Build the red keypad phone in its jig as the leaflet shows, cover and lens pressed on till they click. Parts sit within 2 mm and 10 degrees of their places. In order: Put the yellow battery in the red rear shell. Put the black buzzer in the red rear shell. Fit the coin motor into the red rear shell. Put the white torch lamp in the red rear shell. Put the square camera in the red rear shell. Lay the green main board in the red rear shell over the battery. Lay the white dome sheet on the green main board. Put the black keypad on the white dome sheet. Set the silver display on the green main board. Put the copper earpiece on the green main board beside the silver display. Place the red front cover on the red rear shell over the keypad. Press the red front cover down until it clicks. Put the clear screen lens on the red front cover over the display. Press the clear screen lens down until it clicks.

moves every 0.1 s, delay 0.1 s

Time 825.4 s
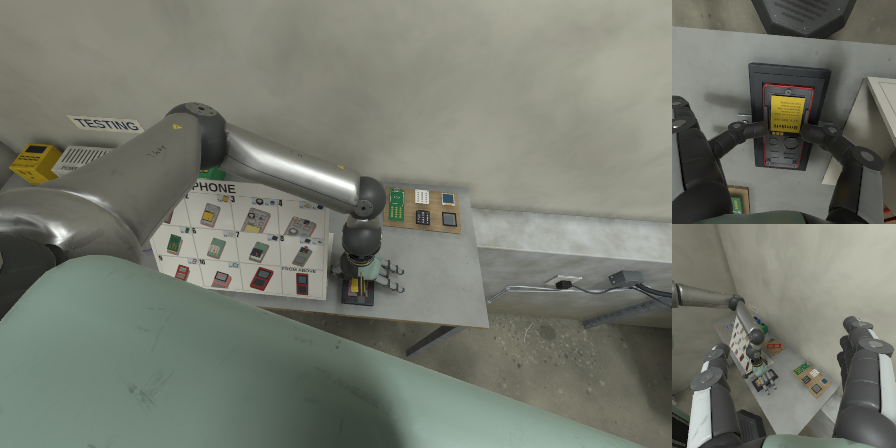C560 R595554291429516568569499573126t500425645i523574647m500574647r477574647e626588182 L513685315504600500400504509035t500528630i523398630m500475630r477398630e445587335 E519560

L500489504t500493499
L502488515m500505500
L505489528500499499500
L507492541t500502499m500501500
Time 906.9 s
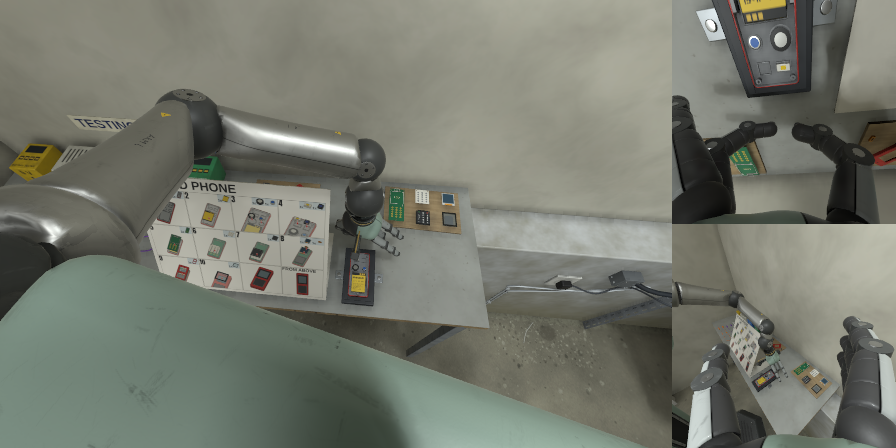C560 R595554291429516568569499572126t500425645i523574647m500574647r477574647e626588182 L514679346503599515405498532015t500517629i523399631m500485631r477399630e443582337 E519560

L489498545496534506500
L482499536496537505500
L477498532496539504500
L473499526496539503500
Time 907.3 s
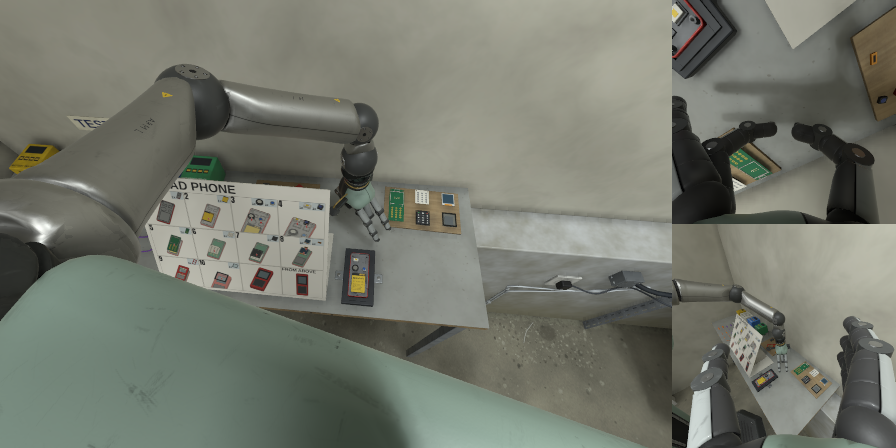C560 R595554290429516568569499572126t500425645i523574647m500574647r477574647e626589182 L509679364500600507433495574015t500517629i523398629m500485631r477398629e447575339 E519560

L470500523496539503500
L470500521496539502500
L469501519496540501500
L468503518496540501500e499489502
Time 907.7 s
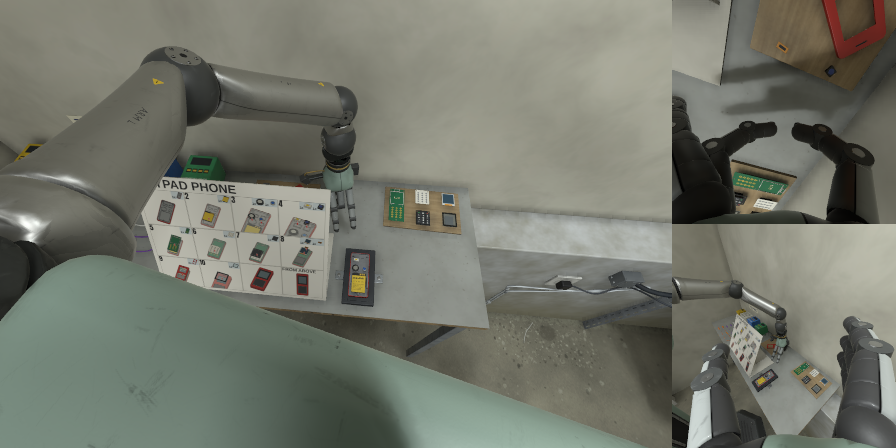C560 R595554290429516568569499572126t500425645i523574647m500574647r477574647e626589181 L497679374499600501487499599015t500517629i523398629m500485631r477398629e445569340 E519560

L469506516496539501500e503492501
L472508515496535500500e505497500
L476509512497529499500
L483508507498520500500
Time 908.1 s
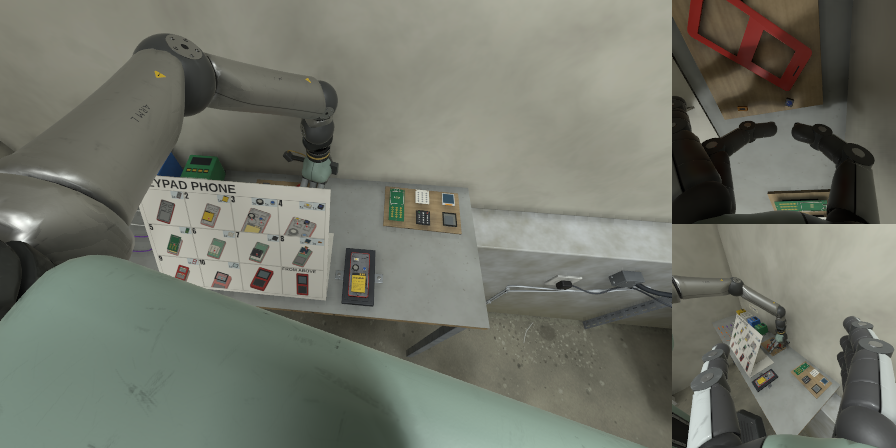C560 R595554290429516568569499572126t500425645i523574647m500574647r477574647e626589182 L484682381497600495540505591015t500517629i523398629m500485631r477398629e444566341 E519560

L491505503499510500500
L496502500500504500500
L498500499
hold
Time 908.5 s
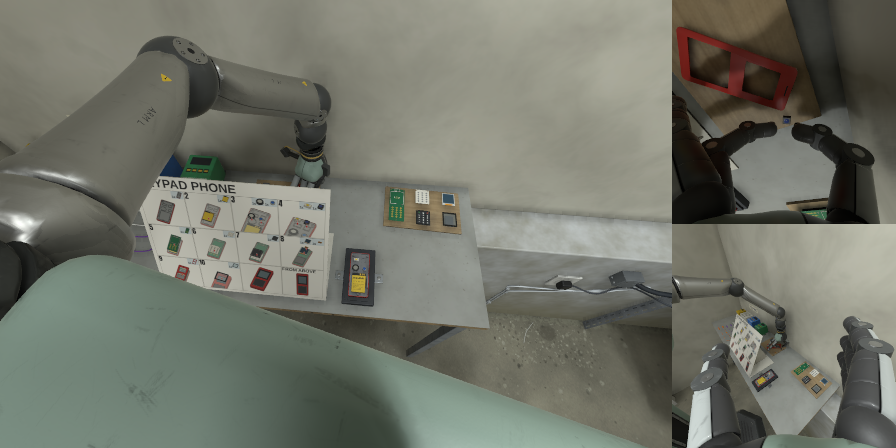C560 R595554290429516568569499573126t500425645i523574647m500574647r477574647e626588181 L481684382496600494553507584015t500517629i523398629m500485631r477398629e445566341 E519560

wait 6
L499500498
hold
hold
hold
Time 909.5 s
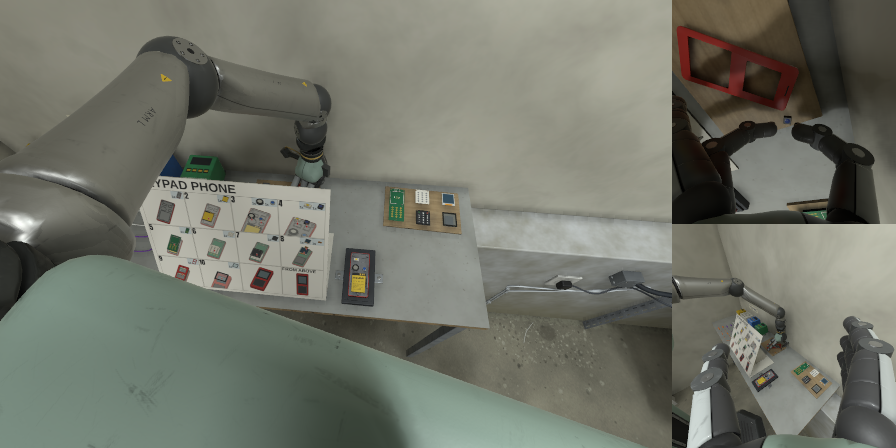C560 R595554290429516568569499573126t500425645i523574647m500574647r477574647e626589182 L481684382496600495553507585015t500517629i523398629m500485631r477398629e445566341 E519560

L499501499
L500503499500499500500
L501504499500498500500
L501505499500498499500
L500506499
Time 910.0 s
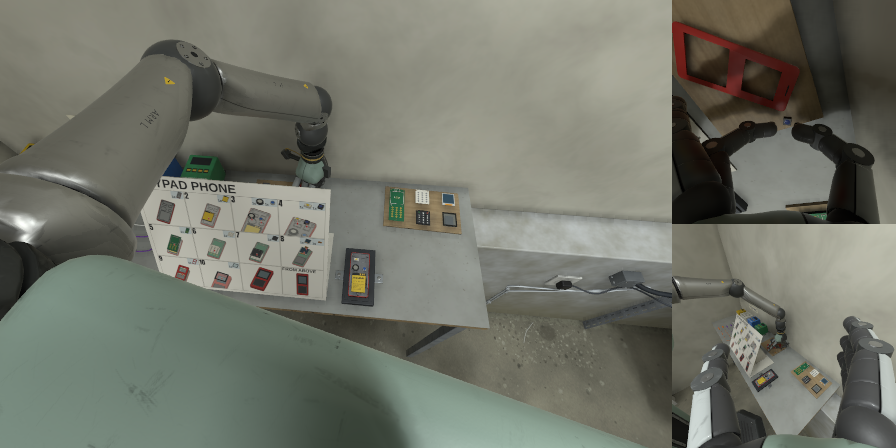C560 R595554290429516568569499573126t500425645i523574647m500574647r477574647e626589182 L482686382496600494552507585015t500517629i523398629m500485631r477398629e446568340 E519560

L500506499500499500500
L500504499
L499502500
hold
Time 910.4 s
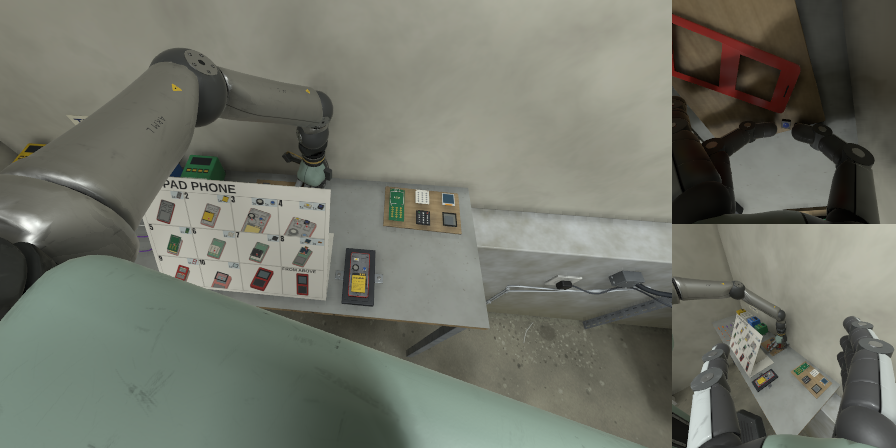C560 R595554290429516568569499573126t500425645i523574647m500574647r477574647e626588182 L482688382497600494550507586015t500517629i523398629m500485631r477398629e447570340 E519560

hold
Lt500498499m500502499
Lt500495499m500506499
Lm500505500
Lt500496500m500505500
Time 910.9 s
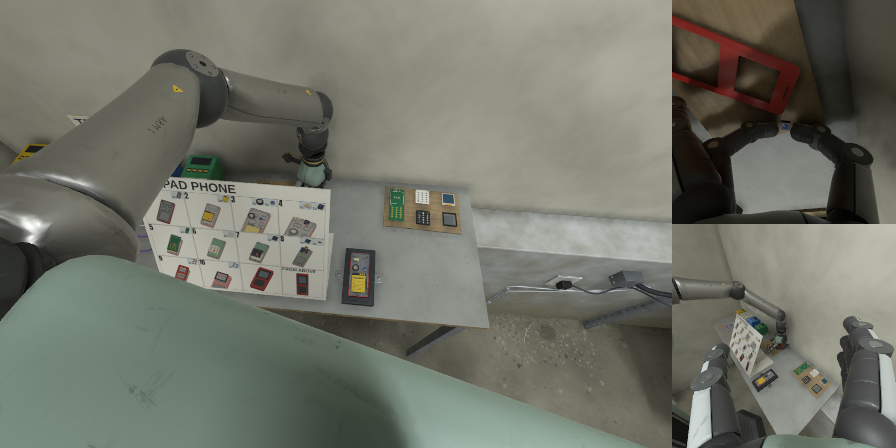C560 R595554290429516568569499573126t500425645i523574647m500574647r477574647e626589182 L482689382497600494550507586009t500515629i523398629m500488630r477398629e448570340 E519560

Lt500496500m500505500
Lm500505500
Lt500500499i500501501m500502499r500501501
Li500503503m500502498r500504504
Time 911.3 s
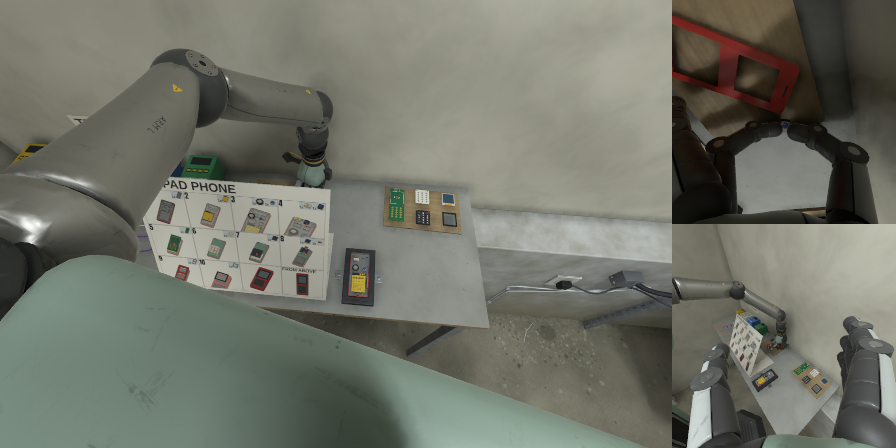C560 R595554290429516568569499573126t500425645i523574647m500574647r477574647e626589182 L482688382497600494550507586004t500513630i523398629m500491632r477398629e447570340 E519560

Li500504504r500505505
Li500506505r500505504
Lr500502502
Li500502501r500501501
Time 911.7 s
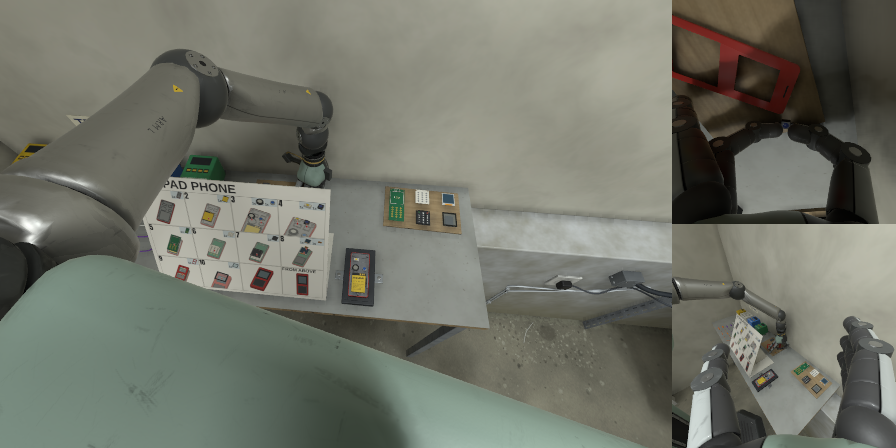C560 R595554290429516568569499573126t500425645i523574647m500574647r477574647e626588182 L482689382497600494550507586005t500513629i523403634m500491630r477403634e448570340 E519560

Lt500499500i500502502m500502499r500502502
Li500502502r500501500
L499497499
L499493499i500499499r500499499
L499488499t500498499r500503502
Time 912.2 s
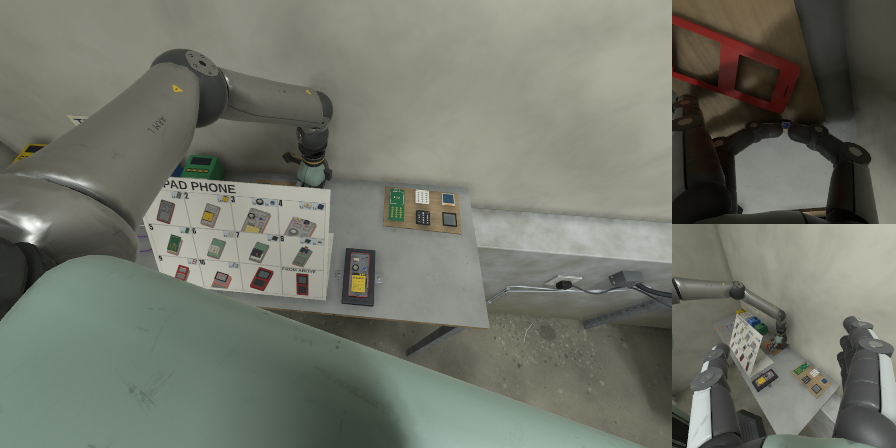C560 R595554290429516568569499573126t500425645i523574647m500574647r477574647e626588182 L482688382497600494550507586004t500513629i523405636m500491630r477405635e447570340 E519560

L499485499500499500500
L503485496500494500500
L509485494500488500500
L517488488501478500500
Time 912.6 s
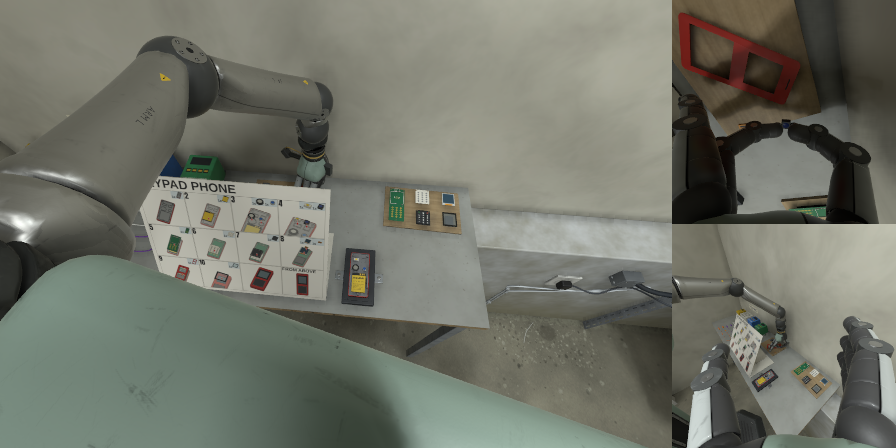C560 R595554290428516568569499573126t500425645i523574647m500574647r477574647e626589182 L483683382497600494547506588004t500513629i523406637m500491630r477407636e445566341 E519560

L525491484501468501500
L529495480501463501500
L532498478501461500500
L530499476501460500500
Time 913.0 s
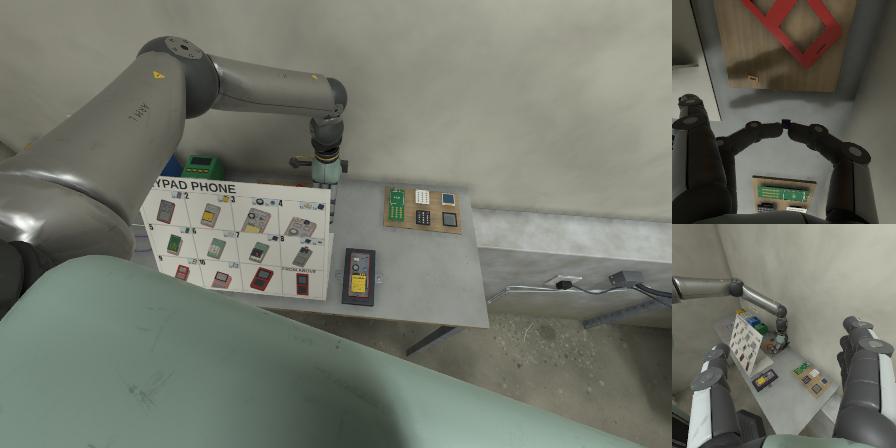C560 R595554290429516568569499573126t500425645i523574647m500574647r477574647e626589182 L494679375498600495506505600004t500513629i523407637m500491630r477407637e445567341 E519560

L529499474501460500500
L528499471501460500500
L527499469500460499500
L523500465500461499500
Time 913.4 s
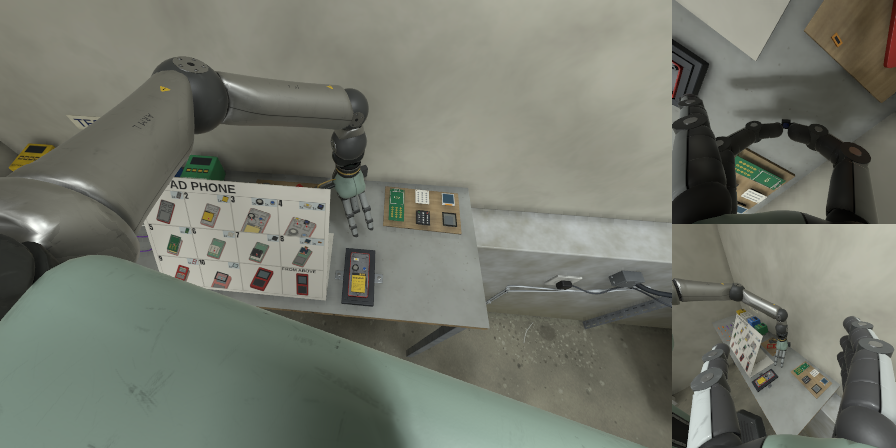C560 R595554290428516568569499573126t500425645i523574647m500574647r477574647e626588182 L507679364501600497448503585004t500513629i523407637m500491630r477407637e447573339 E519560

L519501459499462499500
L513501453499464499500
L508502450500466498500
L502504451500471498500e491518493
